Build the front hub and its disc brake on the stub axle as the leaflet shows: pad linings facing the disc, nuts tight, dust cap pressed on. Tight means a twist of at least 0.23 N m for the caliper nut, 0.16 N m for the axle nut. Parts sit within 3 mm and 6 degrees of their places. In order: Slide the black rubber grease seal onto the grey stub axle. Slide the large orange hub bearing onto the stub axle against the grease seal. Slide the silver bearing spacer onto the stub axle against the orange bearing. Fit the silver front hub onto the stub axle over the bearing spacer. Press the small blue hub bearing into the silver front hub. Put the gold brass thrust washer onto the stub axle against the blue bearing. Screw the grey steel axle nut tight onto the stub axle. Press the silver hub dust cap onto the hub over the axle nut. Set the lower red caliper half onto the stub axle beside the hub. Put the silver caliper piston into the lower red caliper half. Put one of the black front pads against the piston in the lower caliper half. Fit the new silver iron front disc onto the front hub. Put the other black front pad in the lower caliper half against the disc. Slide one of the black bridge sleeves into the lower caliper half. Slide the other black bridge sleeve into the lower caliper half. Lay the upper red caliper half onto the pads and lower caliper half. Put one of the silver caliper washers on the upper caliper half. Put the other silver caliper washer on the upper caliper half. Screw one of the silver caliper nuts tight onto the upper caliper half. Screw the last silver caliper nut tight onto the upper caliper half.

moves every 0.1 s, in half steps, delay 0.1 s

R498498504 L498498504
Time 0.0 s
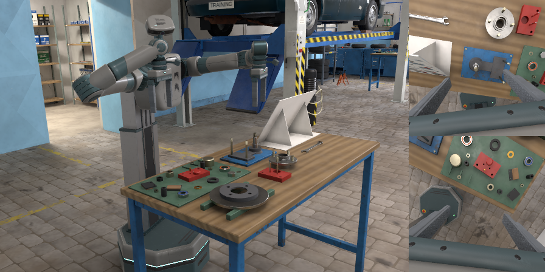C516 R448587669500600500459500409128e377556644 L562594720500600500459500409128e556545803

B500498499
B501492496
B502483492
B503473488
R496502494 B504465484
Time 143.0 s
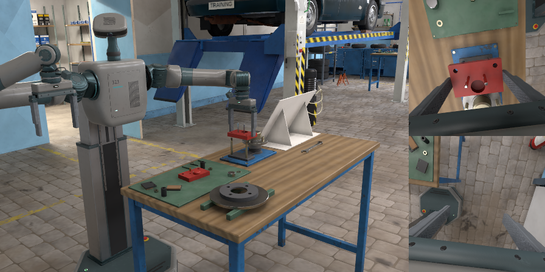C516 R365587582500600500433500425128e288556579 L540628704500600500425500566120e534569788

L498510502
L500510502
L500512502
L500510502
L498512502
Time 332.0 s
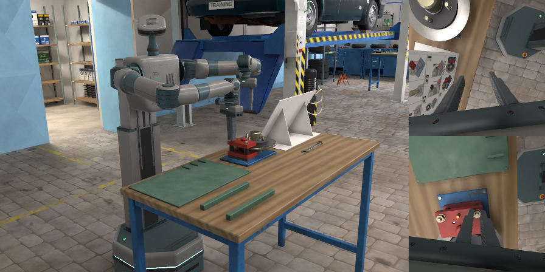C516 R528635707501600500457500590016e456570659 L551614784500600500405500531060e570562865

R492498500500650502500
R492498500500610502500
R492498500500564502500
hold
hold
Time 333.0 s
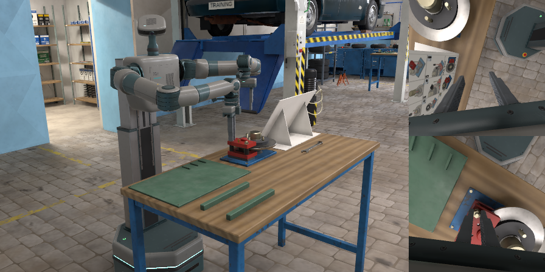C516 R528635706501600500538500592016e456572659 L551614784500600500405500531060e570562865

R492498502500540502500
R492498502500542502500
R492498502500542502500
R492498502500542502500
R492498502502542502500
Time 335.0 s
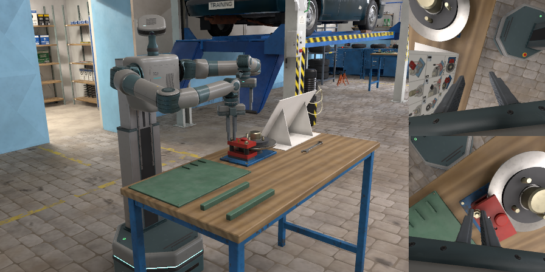C516 R527635706500600500599500515016e456575660 L551614784500600500405500531060e570562865

hold
hold
R496498502500504500500
R494498502502514500500
R494498502502522500500
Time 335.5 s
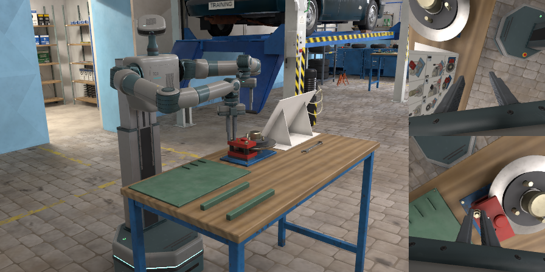C516 R527635706500600500598500519016e456575660 L551614784500600500405500531060e570562865

R492498504502528500500
hold
hold
hold
hold
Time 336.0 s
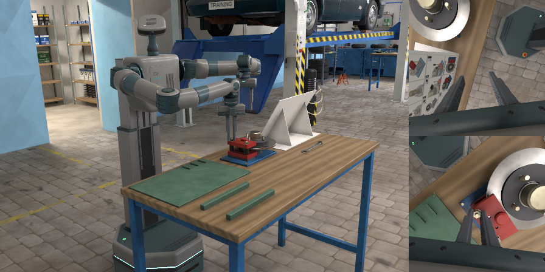C516 R527635706501600500600499507016e456575659 L551614784500600500405500531060e570562865

hold
R496498500500500500500
hold
hold
hold
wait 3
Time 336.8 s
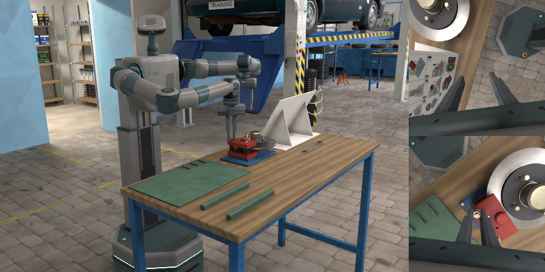C516 R527635706501600500600499507016e456575659 L551614784500600500405500531060e570562865

R496498500
R496498500500500500514
R496498500500500500512
hold
hold
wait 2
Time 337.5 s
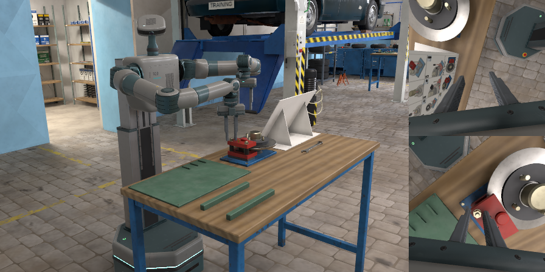C516 R527635706501600500600499507030e456575659 L551614784500600500405500531060e570562865

hold
hold
R496476502500504502500
R492454502
R484422501
R472404498e491428483
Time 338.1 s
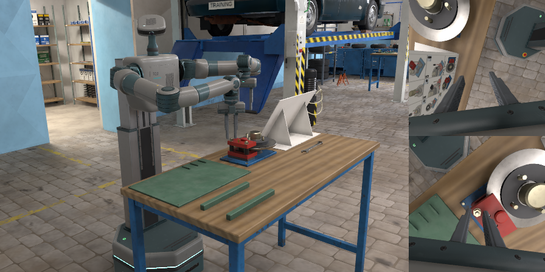C516 R527631706500600500600500506028e456574660 L551614784500600500405500531060e570562865

R448392493e476412472
R429392490500500500540e458412461
R417404489500500500540e450422463
R417420489502500500540e446424465
R429444490502500502540e452438471
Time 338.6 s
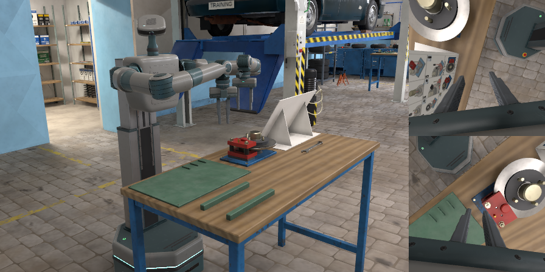C516 R516612705501600499600499506028e451559654 L551614784500600500405500531060e570562865

R442464492502500502540
R462482496500500502540
R478492497500500502535
hold
hold
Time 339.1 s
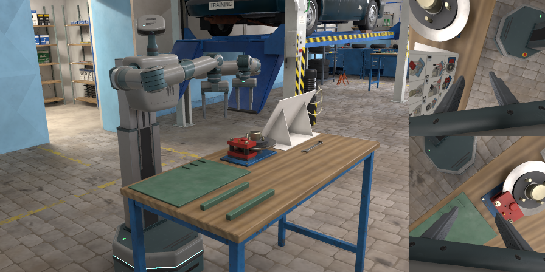C516 R508606704500600500600500506090e443550650 L551614784500600500405500531060e570562865

R496498500
hold
hold
hold
hold
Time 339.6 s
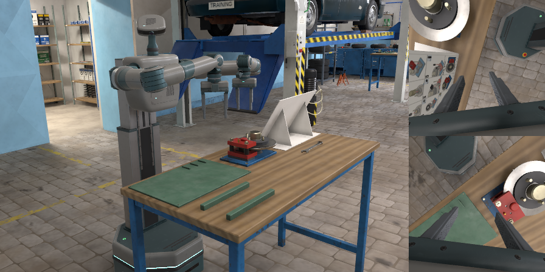C516 R507606703500600500600500506090e443550650 L551614784500600500405500531060e570562865

hold
hold
hold
hold
hold
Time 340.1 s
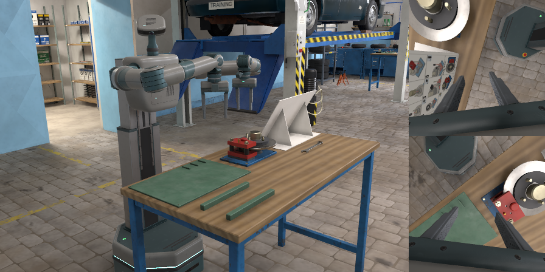C516 R507606703500600500600500506090e443550650 L551614784500600500405500531060e570562865

done
